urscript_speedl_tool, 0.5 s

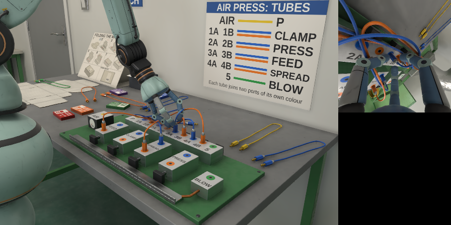R 12 335 857, 52 80 -31, 64 -60 -48, 27, tips 0 -21 147, 19 11 147, -18 11 147. Base. Camera 406, 0 34 94, 100 0 0

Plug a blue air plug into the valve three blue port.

speedl(in_tool([0.001, 0.009, -0.070, -0.01, 0.08, -0.02]), a=5)
rq_move(204)
set_thumb([0.000, 0.000, 0.000])
set_index([0.000, 0.000, 0.000])
set_middle([0.000, 0.000, 0.000])
set_base([0.000, 0.000, 0.000])
